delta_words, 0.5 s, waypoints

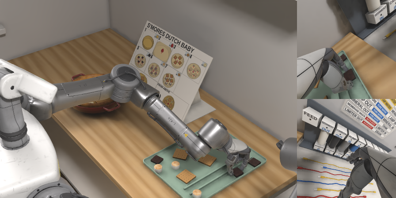R 437 927 850, 0 100 0, 97 0 24, 104, tips 9 -10 133, 25 112 135, 7 113 135, -11 113 131. L 293 1143 1208, 0 100 0, -84 0 -54, 17, tips 15 -28 134, 16 -75 135, 7 -47 78, -11 -43 69. Base. Camera 1163, -1 57 82, 100 1 0

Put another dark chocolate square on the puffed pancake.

R right 0 L up 17 close 15t500497499i500502500m500500498r500499498 B500500500
